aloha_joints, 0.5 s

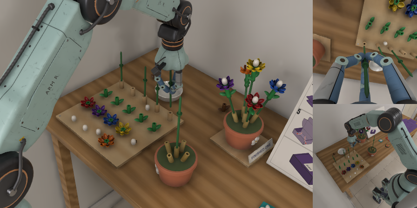R joints -10 35 81 -2 54 -64, 555 96 918, 1 0 -100, 26 96 0, 1, tips 0 -8 147, 7 4 147, -7 4 146. Torso joints 248. Base. Camera -164 -547 1658, 55 54 -64, 71 -71 2
[-0.168, 0.606, 1.415, -0.033, 0.951, -1.120, 0.00, 0.000, -0.008, 0.147, 0.007, 0.004, 0.147, -0.007, 0.004, 0.146, 0.248, 0.000, 0.000, 0.000]

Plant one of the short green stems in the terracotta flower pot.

[-0.139, 0.264, 1.910, -0.051, 0.669, -1.229, 0.00, 0.000, 0.003, 0.141, -0.006, -0.007, 0.138, 0.005, -0.003, 0.139, 0.248, 0.000, 0.000, 0.000]
